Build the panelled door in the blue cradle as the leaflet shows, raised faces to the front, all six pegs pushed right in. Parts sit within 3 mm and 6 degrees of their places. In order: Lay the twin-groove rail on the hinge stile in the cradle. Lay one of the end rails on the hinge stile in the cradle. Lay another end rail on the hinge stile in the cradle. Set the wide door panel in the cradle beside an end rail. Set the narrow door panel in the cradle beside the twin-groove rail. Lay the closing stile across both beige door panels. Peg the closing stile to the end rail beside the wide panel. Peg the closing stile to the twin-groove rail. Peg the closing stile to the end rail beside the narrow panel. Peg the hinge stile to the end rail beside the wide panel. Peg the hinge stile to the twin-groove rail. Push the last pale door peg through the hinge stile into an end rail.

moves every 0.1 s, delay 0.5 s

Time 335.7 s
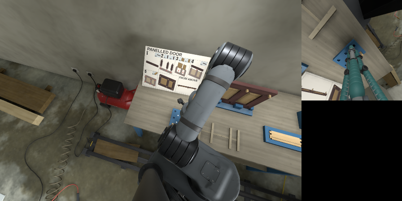C566 R556707303498600492472492404012e560574312

R554511518521499493500
R554511517523499493500
R555511518527500493500
R556510519531500493500e546551448
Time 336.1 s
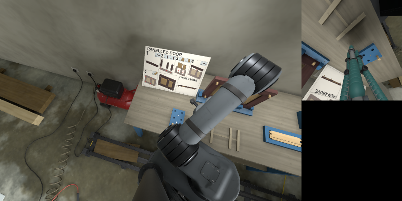C566 R580708309507599514476515404012e575576300

R554507519533500492500
R550504517534500492500
R545501516534501493500
R539499514532501493500
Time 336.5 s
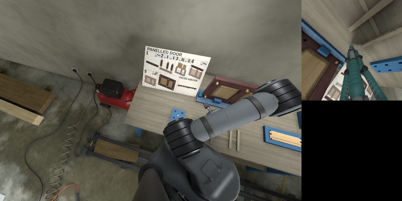C566 R604712317517588545480548414012e597590285

R532497511529501494500
R526496509525501495500
R519496506519502496500
R512497504513502497500e497530502
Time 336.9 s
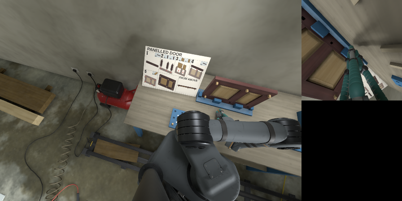C566 R626715325524554580488584447012e612616265

R505499502
R501500501
hold
R501501500500500500500
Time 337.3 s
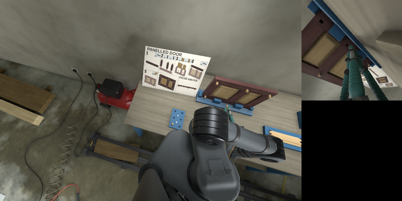C566 R638713328527520594494598481012e615640259

hold
R500500501
hold
hold
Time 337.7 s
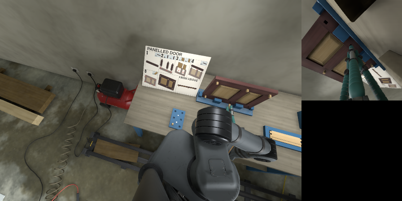C566 R639712329529514595496599486012e615643260

hold
hold
hold
hold
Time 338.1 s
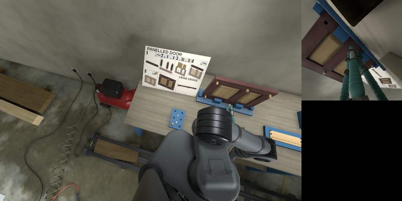C566 R640712329529514595496599486012e615644260

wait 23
R500500501
R501500502
R501499504
R502499504501501500500
R502500505
R502500505
R501500506
R501500505
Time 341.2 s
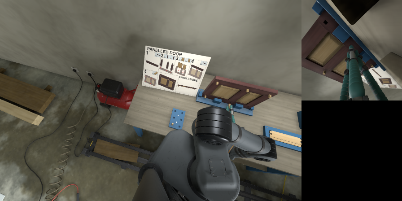C566 R640712330529514595496599486012e615643261

R502500505
R502500505
R502500506
R502500506
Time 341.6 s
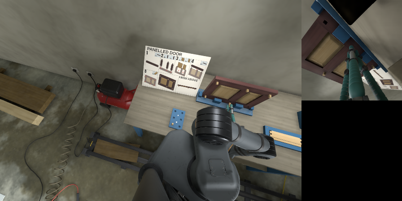C566 R641712332529513595495599487012e615644263

R502500506
R502500505
R501500505
R501500505
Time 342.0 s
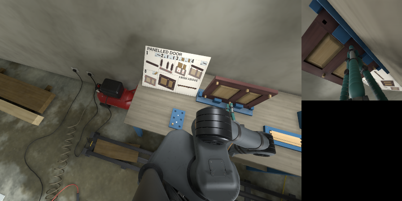C566 R641712334529513595496599487012e615644265

R502500505
R501500504
R501500504
hold
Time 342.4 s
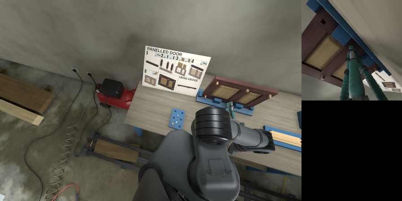C566 R642712337530513595496599487012e615644268

hold
hold
hold
hold
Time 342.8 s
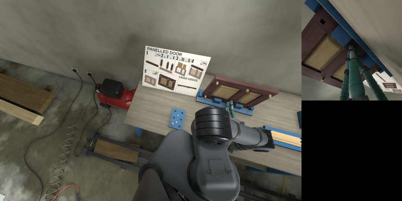C566 R642712338530514595495599487012e616644269

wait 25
R501500502
R500500500500500500511
hold
hold
hold
hold
R499500499
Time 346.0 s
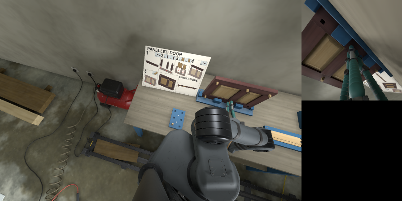C566 R642712338529514595495599487013e615644269

R498500496500500500504
R495500490499500500500
R491500484497500501500
R483500482492500503500
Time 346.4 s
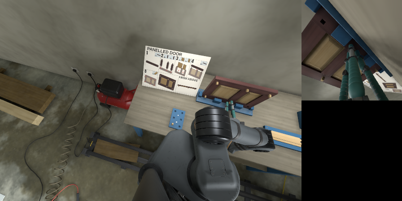C566 R642712338530513595495599487022e615644269

R474500484486499506500
R461499487478499508500
R450498489472498511500
R442496489469498512500
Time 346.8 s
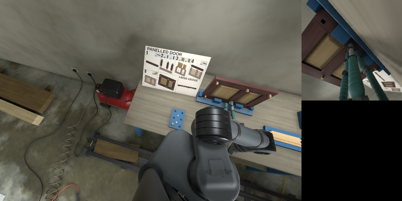C566 R640712333530516594495599485027e616642264

R440495488468498512500
R438494487469498512500
R437493486471498511500
R435491484471498510500e440443554
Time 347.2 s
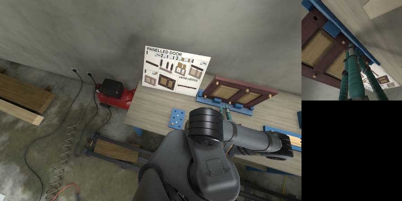C566 R624712327526546585484589457027e614620263

R434491483471498509500e430449553
R433491483473499508500e429460546
R434492483475499507500
R438494483477499506500
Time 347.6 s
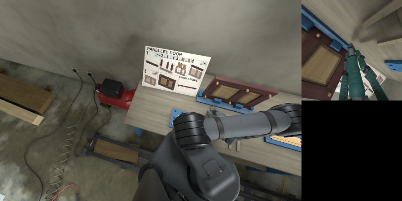C566 R602709322516578560473562426027e605597277

R441497483479499505500
R443501483481499503500
R448503484484498502500
R460503488488498502500
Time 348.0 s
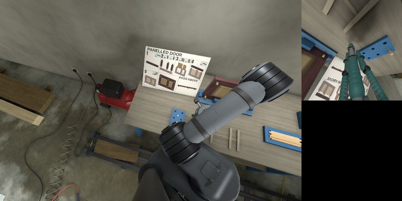C566 R570705314502598521469521407027e572575302

R475503492493499501500
R489502496497500501500
hold
hold
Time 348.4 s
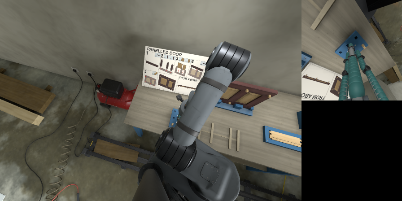C566 R546705307497600494470493405027e548573313

hold
hold
hold
hold
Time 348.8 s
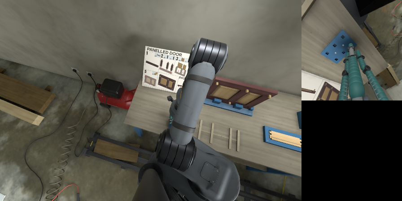C566 R538706305496599487471487405027e541574317

R500500500
hold
hold
hold
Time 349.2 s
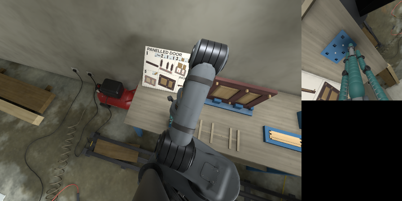C566 R538706305496599487471487405027e542574316

R500505500
R500510500499500500500
R500514500
R501516501
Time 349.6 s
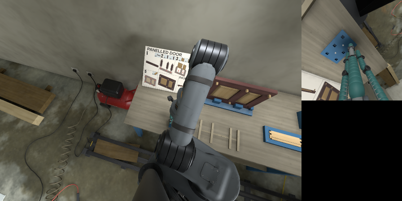C566 R538706305496599487471487405027e542574316

R501513500
R500508499500500500473
R500504500
hold
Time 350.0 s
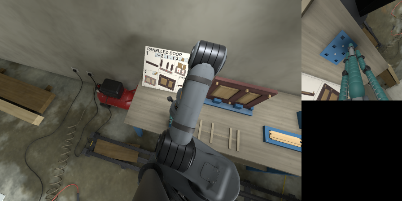C566 R538709305496599486471486405027e542577318

hold
hold
hold
hold
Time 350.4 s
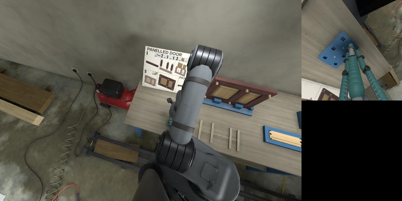C566 R539714305496599486471485406020e543583320

hold
hold
hold
hold
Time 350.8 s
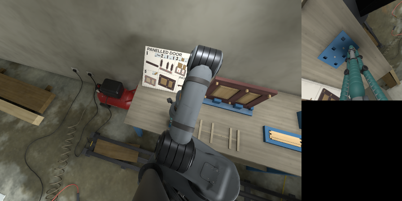C566 R539714305496599486471485406012e543583320

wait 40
R500498500
R500496500
R500493500
R501490500
R506486501502500500500
R515484503503500500500
R530485504506500499500
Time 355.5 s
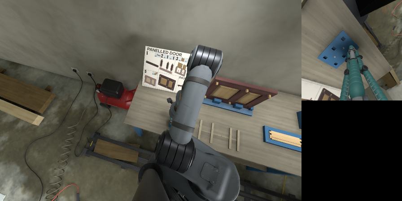C566 R539714305496599486471486406012e543582319

R544489507510499498500
R552494509513499497500
R554497509514500497500
R557500510516500496500
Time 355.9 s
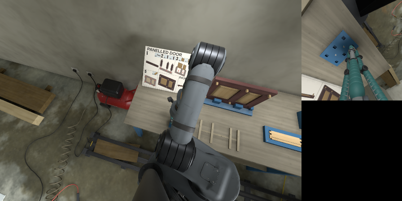C566 R541709305496599488471488405012e545576316

R559503510518500495500
R560505510520500495500e550516458
R559506509521500495500
R557506508521500494500
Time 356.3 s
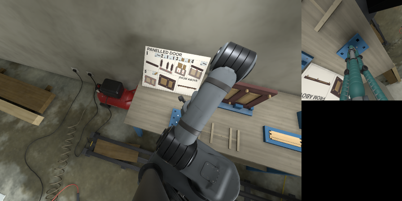C566 R560704309499600504472504404012e565572306

R556507509521500494500
R557508509522501493500
R559508508523501493500
R557508506523501493500
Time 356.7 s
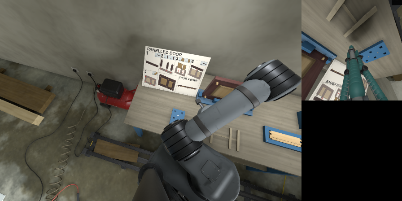C566 R586706313506595530473531409012e588579290

R556508505522501493500
R557507506522501493500
R559506505523501492500
R561504504523502492500
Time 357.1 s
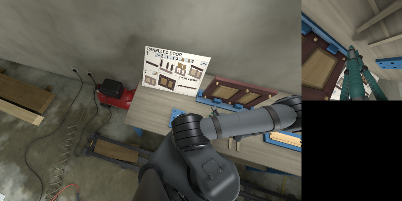C566 R610709316514580558477560423012e608594271

R561503503523503493500
R556502503520503493500
R547501502517503494500
R535499501512503495500
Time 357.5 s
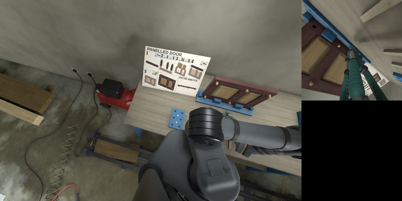C566 R636712319521555581484583447012e623616258

R523499501508502497500e498524503
R511500502
R503500502
R501500501
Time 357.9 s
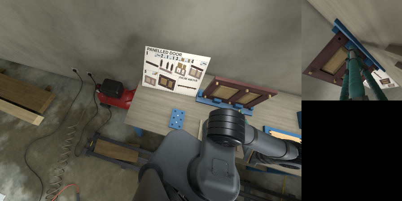C566 R660713320527525593493597476012e630640254

hold
hold
hold
hold
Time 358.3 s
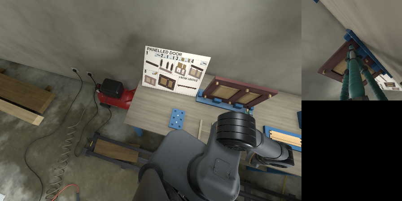C566 R669712320529515595496599486012e631645255

hold
hold
hold
hold
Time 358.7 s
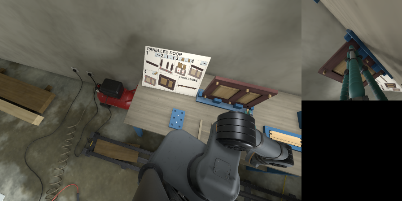C566 R669712320529515595496599486012e631645255

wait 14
R500500501
R501500502
R501499504
R502499504
R502499504
R502500505501500500500
R501500505
R501500505
R502500505
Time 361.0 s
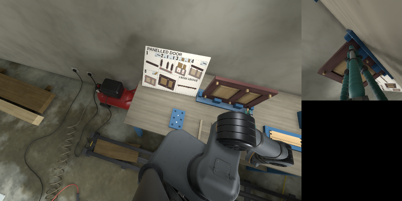C566 R669712321529515595496599486012e631645256

R502500505
R501500505
R502500506
R502500506
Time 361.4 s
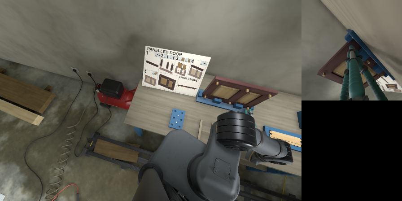C566 R670712323529514595496599487012e631646258

R502500505
R502500504
R502500505
R502501505
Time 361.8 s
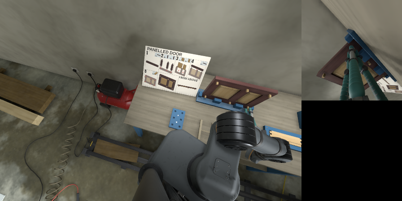C566 R671712326529514595496599487012e631646260

R502501505
R502500504
R502500504
R502500505
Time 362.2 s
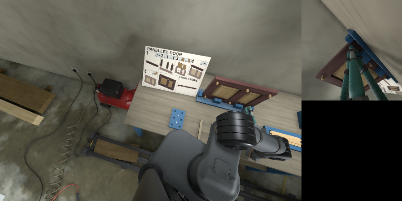C566 R672712328529514595496599487012e631646262

hold
hold
hold
hold
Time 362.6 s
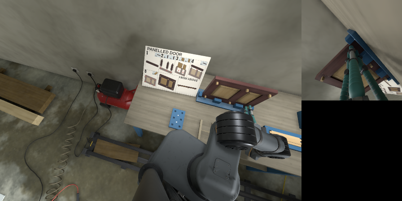C566 R672712329529513595496599487012e631647263

hold
R501501503
R501500501499500500511
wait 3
R501501502
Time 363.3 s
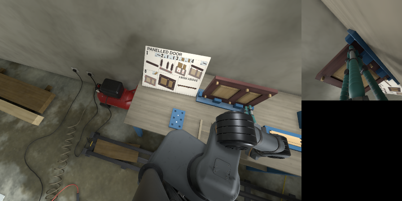C566 R672712329529513595496599487012e631647263

R500501501
R500500498
R498500493
R495498486500500500504
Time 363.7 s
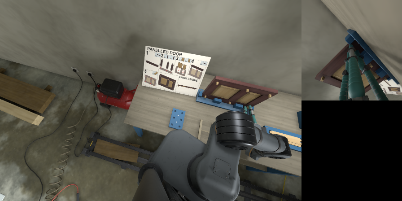C566 R672712329529514595496599487022e631646262

R490493478
R485487474500500500540
R480480473500500499540
R476474474501499499540
R472468475501499500540
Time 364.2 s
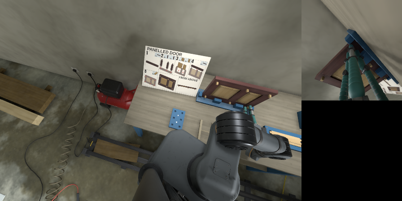C566 R671712327529514595496599486023e631645259

R469463477501499500540
R467462481501499500540
R468463485501498500536
R471466487
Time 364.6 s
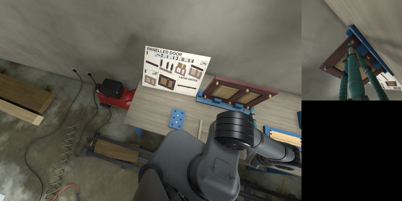C566 R664705315530515594496599486042e631636248

R476471489
R483479492e479481496
R488486496
hold
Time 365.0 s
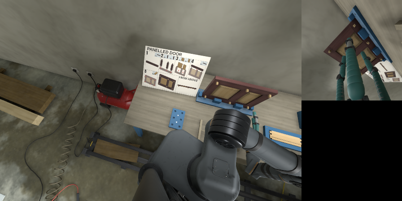C566 R651690306531515594496599486078e626619236

R499499500
hold
hold
hold
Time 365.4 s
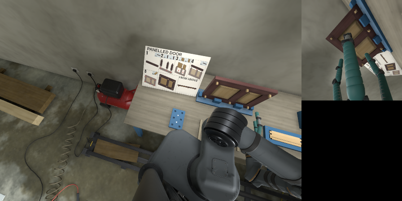C566 R641680302529514594496599486100e618610233

hold
hold
hold
hold
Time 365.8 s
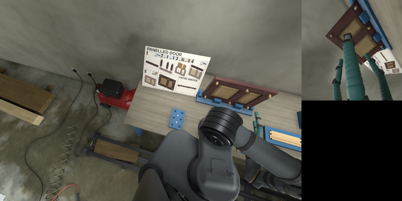C566 R640679302529514595496599487100e617610233

hold
hold
hold
hold
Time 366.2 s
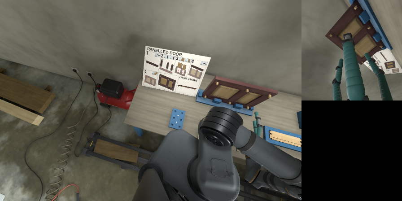C566 R640679302529514595496599487100e618610233

hold
hold
hold
hold
